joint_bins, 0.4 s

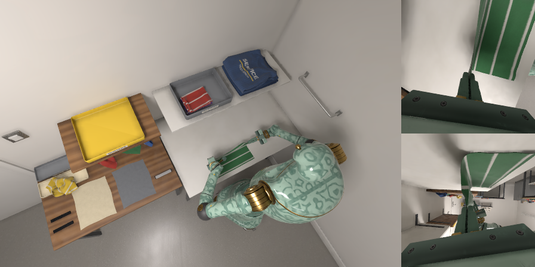R joints 17 29 -41 63 138 -69 71, 382 -113 856, 9 94 -33, -96 0 -27, 2. L joints 12 49 -51 108 42 -61 -21, 370 229 854, 40 -19 -90, -92 -1 -40, 2. Torso joints 469. Base. Camera 95 591 2344, 32 -24 -92, -46 -88 7

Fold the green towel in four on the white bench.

109 136 131 148 115 146 118 7 105 128 131 135 88 142 142 6 128 128 128 128
